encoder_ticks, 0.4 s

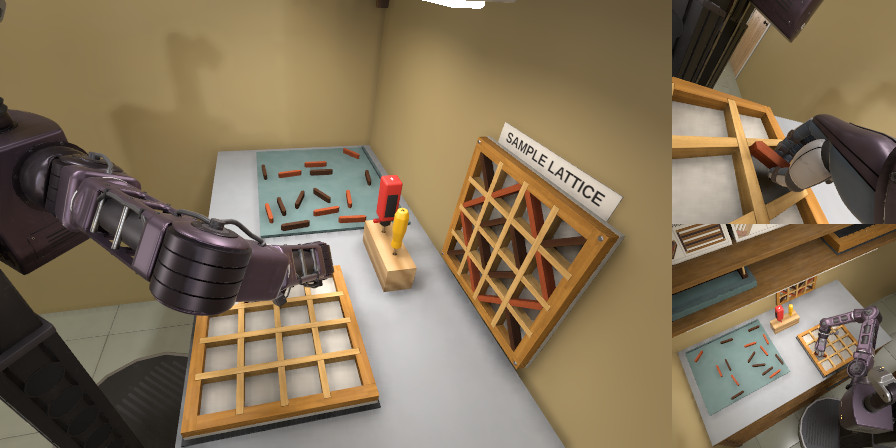R joints 58 108 -96 109 148 -63 -115, 218 -351 42, 0 25 -97, 13 96 25, 8, tips 13 28 105, 20 48 106, 5 48 105, -8 35 48, -18 34 44. Torso joints 632. Base. Camera -169 -704 614, 72 33 -61, 45 -89 5
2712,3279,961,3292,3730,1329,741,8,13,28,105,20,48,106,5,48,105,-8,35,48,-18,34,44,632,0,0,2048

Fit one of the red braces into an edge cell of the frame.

2686,3303,1006,3364,3628,1403,823,0,14,37,102,19,44,104,5,45,104,-9,35,49,-18,34,43,632,0,0,2048
